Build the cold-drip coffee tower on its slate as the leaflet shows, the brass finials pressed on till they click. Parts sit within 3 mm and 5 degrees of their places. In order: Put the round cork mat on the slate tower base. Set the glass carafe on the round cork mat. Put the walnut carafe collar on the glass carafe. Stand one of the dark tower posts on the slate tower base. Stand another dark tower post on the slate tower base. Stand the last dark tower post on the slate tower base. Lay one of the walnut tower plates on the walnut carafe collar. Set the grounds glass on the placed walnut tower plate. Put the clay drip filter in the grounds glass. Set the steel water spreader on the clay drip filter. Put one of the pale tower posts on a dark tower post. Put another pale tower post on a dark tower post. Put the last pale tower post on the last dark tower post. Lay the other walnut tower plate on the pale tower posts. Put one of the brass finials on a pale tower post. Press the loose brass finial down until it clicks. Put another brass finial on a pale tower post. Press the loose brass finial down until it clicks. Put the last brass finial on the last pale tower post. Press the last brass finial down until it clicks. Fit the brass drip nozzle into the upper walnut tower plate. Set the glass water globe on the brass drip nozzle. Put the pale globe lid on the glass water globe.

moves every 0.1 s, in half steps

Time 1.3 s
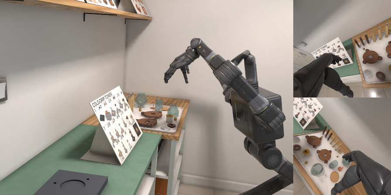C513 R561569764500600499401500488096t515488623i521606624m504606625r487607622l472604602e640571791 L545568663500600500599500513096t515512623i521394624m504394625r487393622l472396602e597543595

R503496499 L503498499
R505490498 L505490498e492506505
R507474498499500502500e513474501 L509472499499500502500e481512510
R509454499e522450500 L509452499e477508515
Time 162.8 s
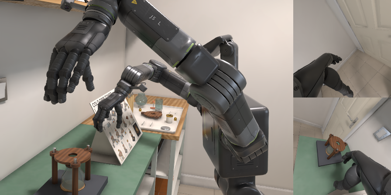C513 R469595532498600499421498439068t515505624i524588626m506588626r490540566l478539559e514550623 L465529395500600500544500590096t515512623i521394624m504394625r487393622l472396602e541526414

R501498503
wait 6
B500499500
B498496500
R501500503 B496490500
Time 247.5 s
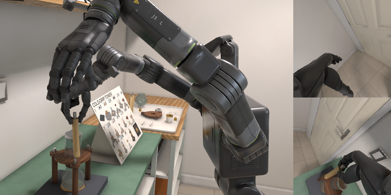C513 R449571479496600499407496463008t515535624i525562626m506554625r490543556l478542551e505539560 L467529396500600500543500590096t515512623i521394624m504394625r487393622l472396602e542526415

R504498506497500501500
R506498507496500505500
R505498508495500507500
R505496508495498507500
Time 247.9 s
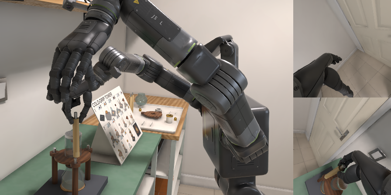C513 R449571479493600496407492463008t515535624i525562626m506554625r490543556l478542551e505539563 L467529396500600500543500590096t515512623i521394624m504394625r487393622l472396602e542526415

R503496508
R502498505497500501500
R503498503
hold
hold
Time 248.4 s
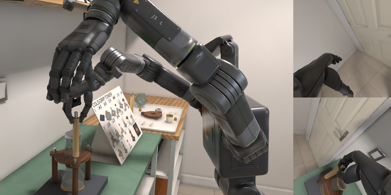C513 R449571480492600495408491463008t515535624i525562626m506554625r490543556l478542551e504539566 L467529396500600500543500590096t515512623i521394624m504394625r487393622l472396602e542526415

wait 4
R501498503
R501502503
R499506502
R499508504
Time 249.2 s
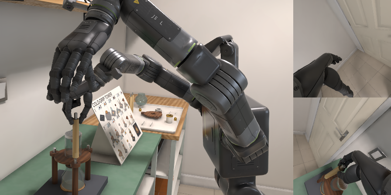C513 R449572480492600495408491463008t515535624i525562626m506554625r490543556l478542551e504539566 L467529396500600500543500590096t515512623i521394624m504394625r487393622l472396602e542526415

R500508504
R503506503499500502500
R503506503
R501506503
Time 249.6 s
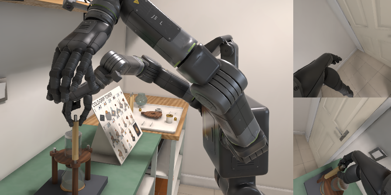C513 R449574480491599494408490463008t515535624i525562626m506554625r490543556l478542551e504540566 L467529396500600500543500590096t515512623i521394624m504394625r487393622l472396602e542526415

R501506503
R504508501
R504510501
R503510503
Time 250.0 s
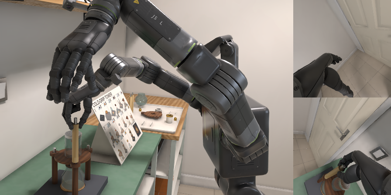C513 R449577480492599494408490463008t515535624i525562626m506554625r490543556l478542551e503541567 L467529396500600500543500590096t515512623i521394624m504394625r487393622l472396602e542526415

R501506503
R501504503
hold
hold
Rt504514496i496485495m500500499
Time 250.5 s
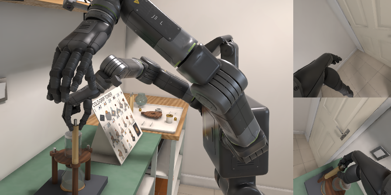C513 R449578480491599494408490463008t515535624i525562626m506554625r490543556l478542551e503542567 L467529396500600500543500590096t515512623i521394624m504394625r487393622l472396602e542526415

R501498503t501505499i499495499m500500499
Rt500499500i500501500m500501500
Ri500501500m500501501
Rt500498500i500501500m500502501
Rt500498499i500502499m500503500
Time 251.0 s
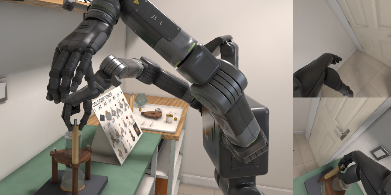C513 R448578480492599494408490463013t515533624i525565627m506556625r490543556l478542551e503542567 L466529396500600500543500590096t515512623i521394624m504394625r487393622l472396602e542526415

Rt500495500i500505499m500508500r500499501l500499501
Rt500493500i499505499m500510500r500499502
R503486503t500496501i499501500r500500505l501498505
R503474503t500499500i499498500m500503500r500499504l501499504
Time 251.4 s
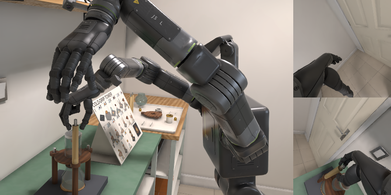C513 R448576480492599494408490463025t515527624i525568626m506566625r490542559l478540554e503542567 L466529396500600500543500590096t515512623i521394624m504394625r487393622l472396602e542526415

R504450501t500497500i499501500m500504500r500499507
R503430503m500504500l500500502e516474481
R505418521r500499504e519466496
R509422544r500500502l500500502e515466521
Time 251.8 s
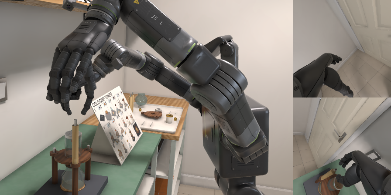C513 R449563482492599495408490463030t515524624i524570626m506570625r490540565l478539557e506537565 L467529395500600500543500590096t515512623i521394624m504394625r487393622l472396602e542526415

R511440577r500500501e509472559
R514466602501500498500l501500502
R514486617
R516498620
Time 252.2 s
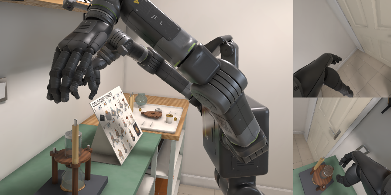C513 R451557503492600495408490463031t515524624i524570626m506570625r490540566l479539559e507533583 L466529396500600500543500590096t515512623i521394624m504394625r487393622l472396602e542526415

R516508618l500500501e514508608
R518514614501500498500
R518516614
R517518616
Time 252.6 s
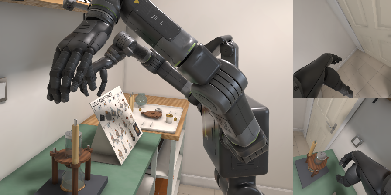C513 R454560526492600495408491463031t515524624i524570626m506570625r490540566l478539559e511536605 L467529396500600500543500590096t515512623i521394624m504394625r487393622l472396602e542526415

R516518620503500499500e534528595
R514518617e538532590
R515516609501500496500e540532580
R515516600e541532572
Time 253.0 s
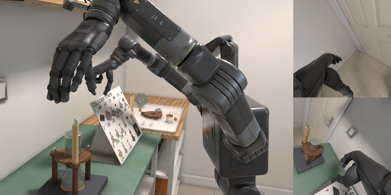C513 R457564549493600495408492463031t515524624i524570626m506570625r490540566l478539559e519543625 L467529396500600500543500590096t515512623i521394624m504394625r487393622l472396602e542526415

R513512578
R509508555
R505504532
R502500516
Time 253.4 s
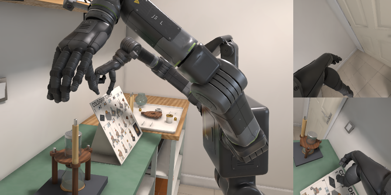C513 R458566560493600496407492463031t515524624i524570626m506570625r490540566l478539559e524547633 L467529396500600500543500590096t515512623i521394624m504394625r487393622l472396602e542526415

R503498508
R503498503
hold
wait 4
R503498499
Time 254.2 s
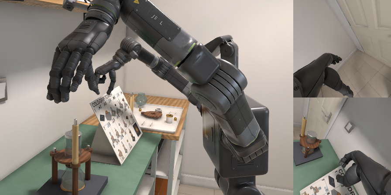C513 R459566560494600496407493463031t515524624i524570626m506570625r490540566l478539559e525548634 L467529396500600500543500590096t515512623i521394624m504394625r487393622l472396602e542526415

hold
hold
hold
B500498500
B499491500
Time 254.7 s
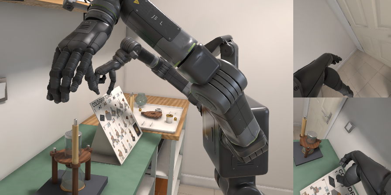C513 R459566560494600496407493463031t515524624i524570626m506570625r490540566l478539559e525548634 L467529396500600500543500590096t515512623i521394624m504394625r487393622l472396602e542526415

B497479500
B495466499
B493454499
B491445499
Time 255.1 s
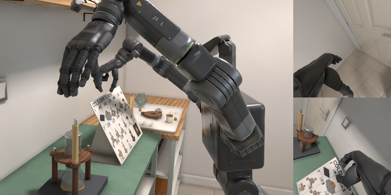C513 R460566576494600496407493463031t515524624i524570626m506570625r490540566l478539559e527548647 L468529412500600500543500590096t515512623i521394624m504394625r487393622l472396602e543526428

R502500507 B491439499
B490436499
B491438499
R501498496 B491442499
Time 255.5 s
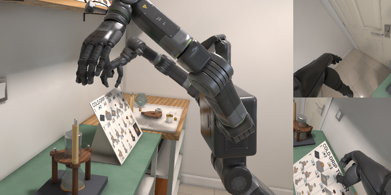C513 R463566604494600496407493463031t515524624i524570626m506570625r490540566l478539559e529548673 L471528440500600500544501590096t515512623i521394624m504394625r487393622l472396602e546526454

B492448499
B494458499
B496469500
B497483500
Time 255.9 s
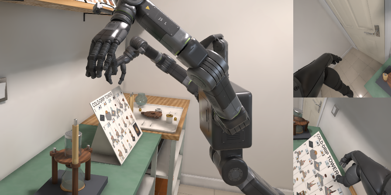C513 R465566621494600495407492464031t515524624i524570626m506570625r490540566l478539559e531548692 L472528457500600499544501590096t515512623i521394624m504394625r487393622l472396602e547526473

hold
hold
hold
hold
